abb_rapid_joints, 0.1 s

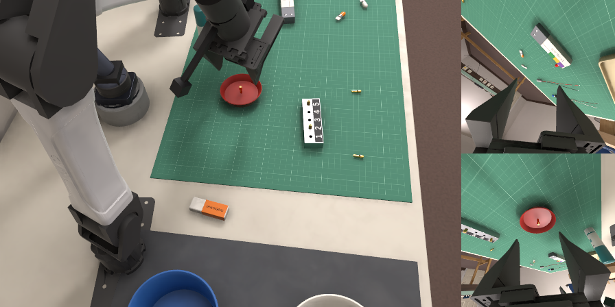R joints 62 7 108 41 91 1, 227 14 892, 19 34 -92, -87 49 0, 75. L joints -11 -32 134 41 80 25, 311 302 943, 62 -5 -79, -41 83 -38, 75. Camera 298 -516 1426, -11 55 -83, 99 6 -10
T_ROB_R: MoveAbsJ [62.2,7.4,108.4,41.2,90.7,1.3], vmax, fine, tool0;
T_ROB_R: g_MoveTo 75.0;
T_ROB_L: MoveAbsJ [-11.1,-31.5,133.5,40.9,80.3,24.8], vmax, fine, tool0;
T_ROB_L: g_MoveTo 75.0;

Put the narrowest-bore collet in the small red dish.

T_ROB_R: MoveAbsJ [62.3,4.6,106.3,46.1,90.7,1.3], vmax, fine, tool0;
